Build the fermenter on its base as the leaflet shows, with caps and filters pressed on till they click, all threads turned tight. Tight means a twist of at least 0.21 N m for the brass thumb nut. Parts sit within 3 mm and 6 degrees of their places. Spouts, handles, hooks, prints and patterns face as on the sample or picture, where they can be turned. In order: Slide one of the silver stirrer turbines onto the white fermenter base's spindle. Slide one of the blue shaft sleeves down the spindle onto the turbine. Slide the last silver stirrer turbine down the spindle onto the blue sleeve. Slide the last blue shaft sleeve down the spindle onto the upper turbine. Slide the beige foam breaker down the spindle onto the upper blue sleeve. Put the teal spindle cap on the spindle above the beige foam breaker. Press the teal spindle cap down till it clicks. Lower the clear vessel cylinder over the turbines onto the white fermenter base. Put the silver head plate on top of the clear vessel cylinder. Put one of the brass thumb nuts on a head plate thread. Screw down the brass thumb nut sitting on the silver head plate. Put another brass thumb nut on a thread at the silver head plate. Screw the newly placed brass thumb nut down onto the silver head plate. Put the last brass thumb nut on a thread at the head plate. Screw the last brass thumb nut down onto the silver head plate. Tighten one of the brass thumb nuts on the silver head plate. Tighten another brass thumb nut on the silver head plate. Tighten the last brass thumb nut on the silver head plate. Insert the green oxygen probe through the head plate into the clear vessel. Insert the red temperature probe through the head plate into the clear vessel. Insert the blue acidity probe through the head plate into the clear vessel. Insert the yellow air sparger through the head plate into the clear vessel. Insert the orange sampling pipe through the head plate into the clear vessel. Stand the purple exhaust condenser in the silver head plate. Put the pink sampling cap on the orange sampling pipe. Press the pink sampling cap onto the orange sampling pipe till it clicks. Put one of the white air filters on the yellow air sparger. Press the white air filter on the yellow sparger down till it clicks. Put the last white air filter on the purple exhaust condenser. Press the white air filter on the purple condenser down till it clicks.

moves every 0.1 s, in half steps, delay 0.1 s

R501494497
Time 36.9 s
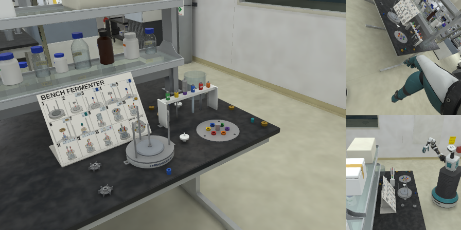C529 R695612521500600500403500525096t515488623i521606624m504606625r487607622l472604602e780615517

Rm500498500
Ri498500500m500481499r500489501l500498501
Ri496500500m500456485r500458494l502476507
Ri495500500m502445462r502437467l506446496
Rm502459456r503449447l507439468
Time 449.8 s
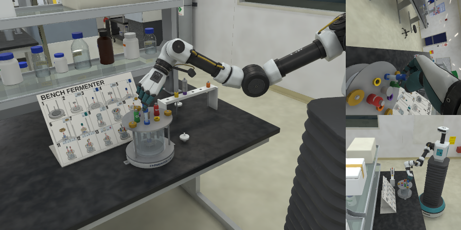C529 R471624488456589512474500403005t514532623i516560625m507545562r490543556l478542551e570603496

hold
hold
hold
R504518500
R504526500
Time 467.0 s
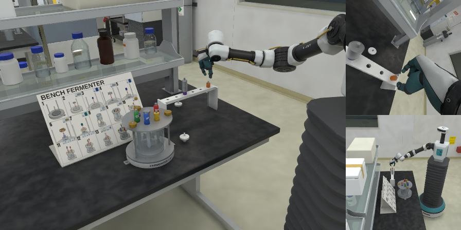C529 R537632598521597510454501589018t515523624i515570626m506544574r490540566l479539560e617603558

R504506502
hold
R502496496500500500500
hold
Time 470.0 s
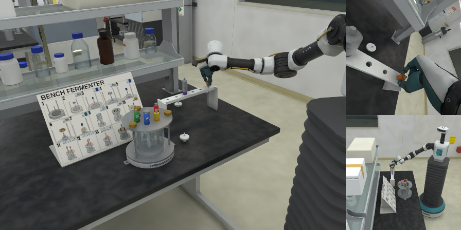C529 R538640600521597510457500590005t515531624i516559625m506544569r490540561l479540554e617606555

R501412497
R501408497m500500497r500501497l500500498
R501406497
R501406497m500500497l500501498
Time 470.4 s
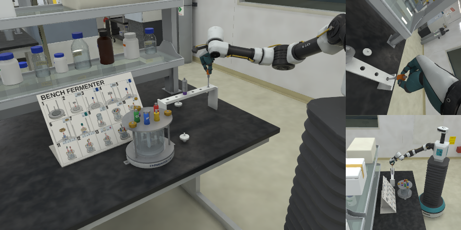C529 R538625600521597510457500590005t515531624i516559625m506544566r490541558l479540553e616601559

R494412490500494500500r499501499
R482426474498482501500
R469444456498472501500
R460460445500464500500m500501499r500501499l500501500
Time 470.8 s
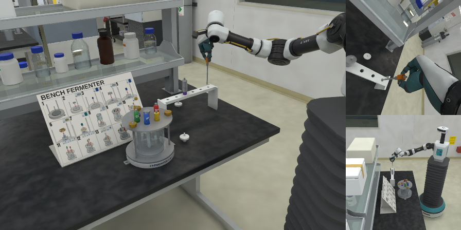C529 R535608596519598511448501585005t515531624i516559625m506544564r490542557l478541551e611595560

R454474436500460500500
R452482433500460500500
R451484431500460500500
R451484431500460500500
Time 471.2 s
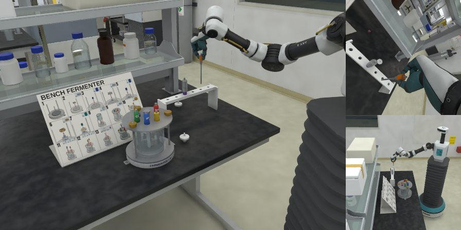C529 R525605583516597516427501568006t515531624i516559625m506545563r490542556l478542551e602601552

R453486430500462500500
R453486430500462500500
R452486429500460500500
R450486430498460501500
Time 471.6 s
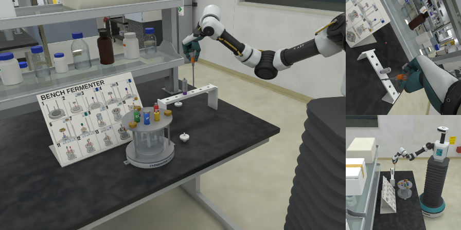C529 R515602570511597520411501546006t515531624i516559625m506545563r490542556l478542551e593604542

R447488429498460501500
R447488429498460501500
R446486427500460500500
R448486426501462502500
